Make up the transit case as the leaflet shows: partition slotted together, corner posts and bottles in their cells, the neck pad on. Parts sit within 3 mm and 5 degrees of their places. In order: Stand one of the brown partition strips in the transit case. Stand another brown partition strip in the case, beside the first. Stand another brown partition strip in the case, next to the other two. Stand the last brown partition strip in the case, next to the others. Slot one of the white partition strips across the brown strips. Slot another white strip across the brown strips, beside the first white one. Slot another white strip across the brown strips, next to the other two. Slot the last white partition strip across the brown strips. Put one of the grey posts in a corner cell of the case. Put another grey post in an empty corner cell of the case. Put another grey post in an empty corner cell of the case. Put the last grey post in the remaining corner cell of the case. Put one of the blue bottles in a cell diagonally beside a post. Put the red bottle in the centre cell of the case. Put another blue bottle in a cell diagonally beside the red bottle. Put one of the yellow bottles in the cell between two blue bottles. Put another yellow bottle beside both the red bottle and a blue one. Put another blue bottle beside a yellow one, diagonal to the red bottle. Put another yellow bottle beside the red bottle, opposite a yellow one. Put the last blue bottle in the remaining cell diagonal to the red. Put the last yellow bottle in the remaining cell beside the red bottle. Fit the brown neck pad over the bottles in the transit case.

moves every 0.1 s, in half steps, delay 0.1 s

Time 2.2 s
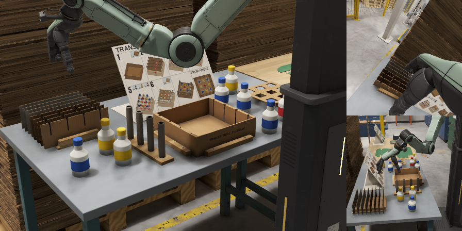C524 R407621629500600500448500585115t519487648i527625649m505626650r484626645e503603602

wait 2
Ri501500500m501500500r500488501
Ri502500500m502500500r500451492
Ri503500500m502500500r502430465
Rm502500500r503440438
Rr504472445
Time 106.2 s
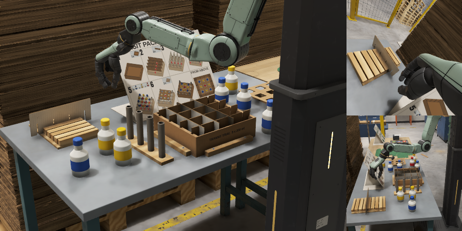C524 R433659683502600504414499551012t519541649i530571650m508572650r487548580e536611624

R406522506497534504500
R420522506498528502500
R430522506500524502500
R437522505500522502500
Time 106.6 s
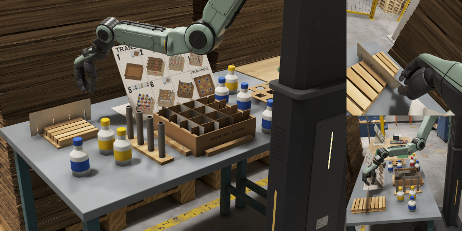C524 R412664685501600501430500572012t519541649i530571650m508572650r487548580e514600630

R447520504500520502500
R455518504500516502500
R473512502500510502500
hold
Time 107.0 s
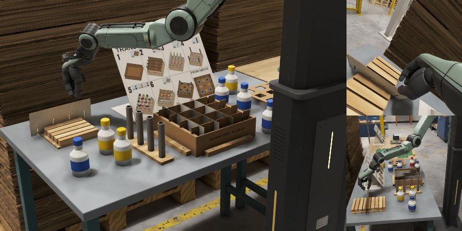C524 R402668686501600500439501580012t519541649i530571650m508572650r487548580e501591633

hold
hold
R500500500
R500504498
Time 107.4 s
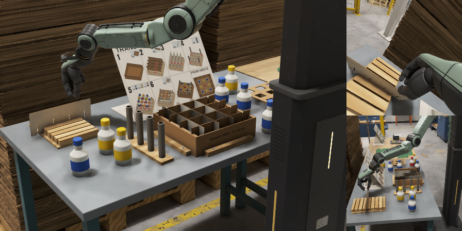C524 R402668686500600500440500580012t519541649i530571650m508572650r487548580e502591633

R508510489
R512518486
R510524489
R505528495
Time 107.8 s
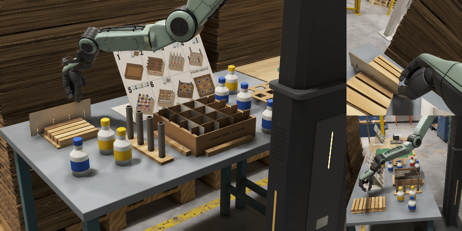C524 R404672683500600500440500580012t519541649i530571650m508572650r487548580e503593631

R502526498
R500520500
R500510500
hold
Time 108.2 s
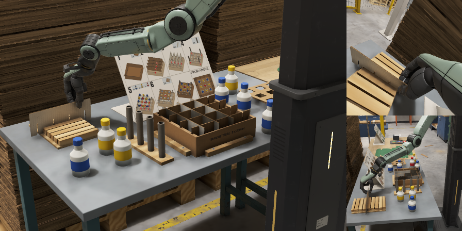C524 R404676683500600500440500580012t519541649i530571650m508572650r487548580e502592632

hold
hold
Rt500501500i500498500m501499500
Rt500505500i500495500m501496500
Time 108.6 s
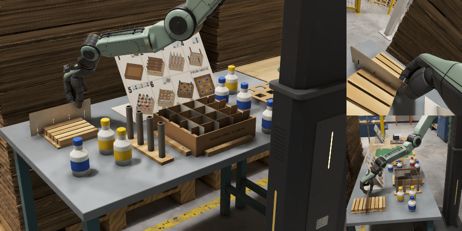C524 R404676683500600500440500580011t519541649i530571650m508572650r487548580e502592632

Ri500494500m500495500
Rt500505500i500494500m500495500
Rt500505500i500498500m500495500
Rt500505500i500499499m500499500
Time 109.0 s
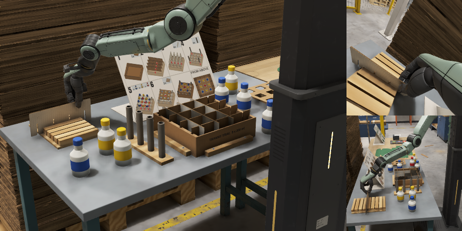C524 R404676683500600500440500580001t519546649i531566651m508566650r487548580e502592632

Rt500502499i500496499m500498499
Rt501507497i499493498m499496497r500500498
Rt501512495i498490497m499493496r500500496
Rt502515494i498490496m499492496
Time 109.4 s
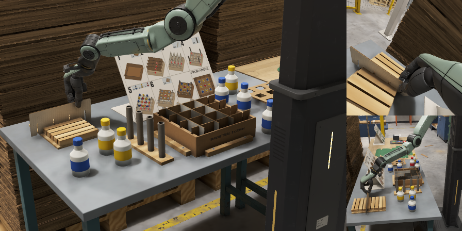C524 R404676683500600500440500580000t519547648i531565651m508565649r487548578e502592632

Rr500500496
R500484500m500494497r500500497
R502464500r500500497
R506444501502494500500r500501497
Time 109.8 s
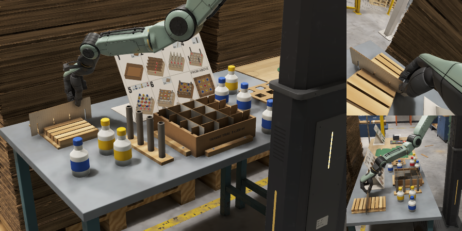C524 R404672683500600500440500580000t520547648i531564650m508565649r487548573e503593631

R512434502500488500500
R518424505500482500500t501514495m499494498r500501497
R521416507500476500500
R525412506500470500500m499493497r500501497
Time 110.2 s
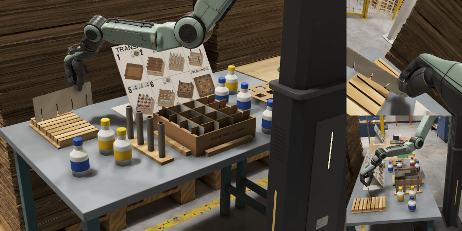C524 R407658684499600501432499573000t519548648i531564650m508565650r487550570e509598630

R534410505500468500500
R544418500500466500500
R564438493498466500500r499501499
R581460488498466500500
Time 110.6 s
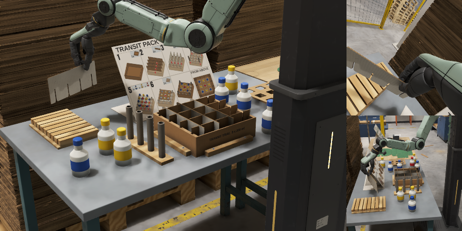C524 R418638683498600502414497551000t519548648i531564650m508565650r487551568e520604631

R591482487500466500500
R598496494498466498500
R600500511498466498500
R594502532498466500500
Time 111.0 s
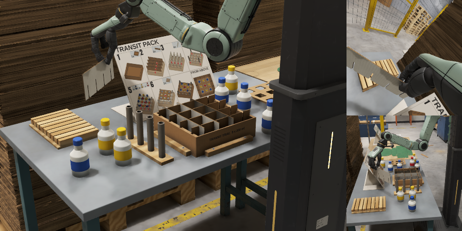C524 R439635683497600502404497527000t519548648i531564650m508565650r486551567e535610629

R588504549498468500500
R584504559498468500500
R584508559498468498500
R587510551498468498500
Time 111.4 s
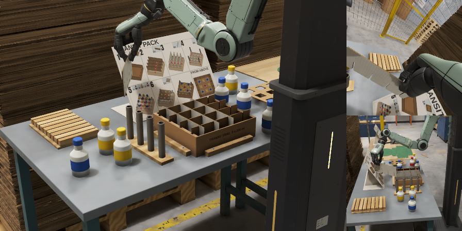C524 R458636694496600501400496503000t519548648i531564650m508565650r486551567e541610635

R587514539498470500500
R579514530498474500500
R562512521500480498500
R539508512500488498500
